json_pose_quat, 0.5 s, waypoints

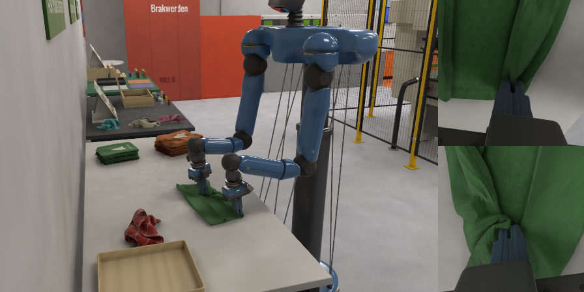R 426 -100 34, -17 -3 -98, 96 21 -17, 3. L 386 133 23, -16 0 -99, -99 -1 16, 4. Base. Camera 1197 1412 800, -47 -83 -31, -87 49 0
{"right": {"position": [0.426, -0.100, 0.034], "rotation": [0.055, -0.624, -0.776, 0.067], "gripper": 0.003}, "left": {"position": [0.386, 0.133, 0.023], "rotation": [0.055, 0.708, -0.702, -0.056], "gripper": 0.004}, "base": [0.000, 0.000, 0.000]}

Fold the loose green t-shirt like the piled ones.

{"right": {"position": [0.428, -0.101, 0.036], "rotation": [0.056, -0.625, -0.775, 0.067], "gripper": 0.022}, "left": {"position": [0.386, 0.132, 0.023], "rotation": [0.052, 0.708, -0.703, -0.053], "gripper": 0.001}}
